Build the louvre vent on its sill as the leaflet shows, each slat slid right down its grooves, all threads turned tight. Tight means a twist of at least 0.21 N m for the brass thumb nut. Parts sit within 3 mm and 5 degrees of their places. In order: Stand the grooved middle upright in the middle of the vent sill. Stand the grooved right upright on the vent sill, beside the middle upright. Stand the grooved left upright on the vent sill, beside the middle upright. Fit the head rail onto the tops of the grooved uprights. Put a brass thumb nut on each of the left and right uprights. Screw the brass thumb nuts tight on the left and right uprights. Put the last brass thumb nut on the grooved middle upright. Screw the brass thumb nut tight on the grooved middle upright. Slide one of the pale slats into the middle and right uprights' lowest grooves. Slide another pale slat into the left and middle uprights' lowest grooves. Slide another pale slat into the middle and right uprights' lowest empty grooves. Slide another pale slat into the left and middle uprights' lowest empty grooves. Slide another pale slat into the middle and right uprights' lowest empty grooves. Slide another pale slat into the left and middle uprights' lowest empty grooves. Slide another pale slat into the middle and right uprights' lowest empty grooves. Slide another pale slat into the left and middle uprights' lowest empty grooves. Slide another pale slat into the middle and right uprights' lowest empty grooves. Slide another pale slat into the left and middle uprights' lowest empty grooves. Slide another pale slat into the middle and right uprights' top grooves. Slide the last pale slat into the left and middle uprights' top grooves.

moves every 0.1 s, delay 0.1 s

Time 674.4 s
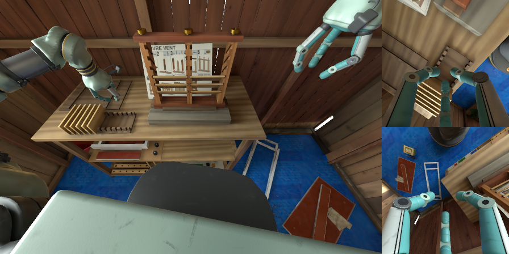C553 R581543334501600500456501590048t500467647i528516647m472516647e615502275 L406596366500598521591509460025t500520647i518489646m482489647e370545294

L441520493488472497500
L442520493489475498500
L444521494490479499500
L450521494492483500500
L466522495
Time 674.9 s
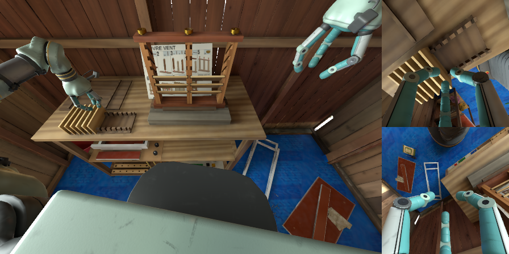C553 R581543334501600500456501590048t500467647i528516647m472516647e615502275 L380606363500600503600500498025t500520647i518489646m482489647e369548291

L484520497499496500500
L496514498500499500500
L500505499
hold
hold
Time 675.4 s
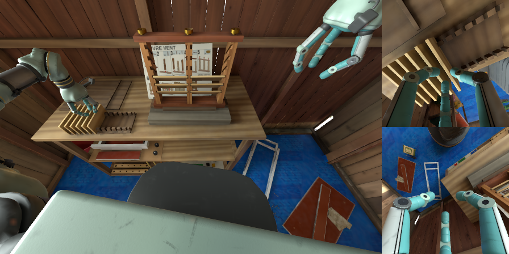C553 R581543334501600499456501590048t500467647i528516647m472516647e615502275 L373614362500600500600500504025t500520647i518489646m482489647e369551291

hold
hold
hold
L502498499
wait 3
L501503499
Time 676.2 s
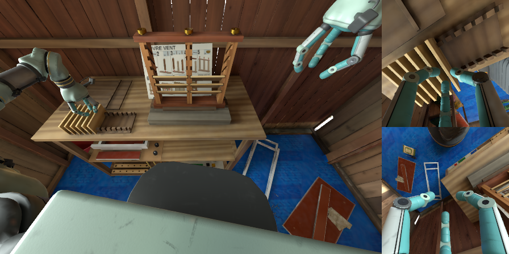C553 R581543334501600499456501590048t500467647i528516647m472516647e615502275 L373613362500600500600500504025t500520647i518489646m482489647e369550291

L502509499
L502513499
L502513499
L501511499
L500509499
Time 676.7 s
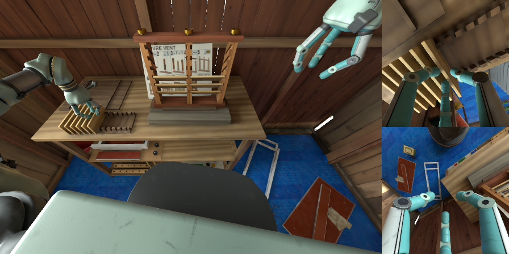C553 R581543334501600499456501590048t500467647i528516647m472516647e615502275 L374618362500600500600500504025t500520647i518489646m482489647e369552292

L500506499
hold
hold
hold
Lt500496501i497502500m504502500
hold
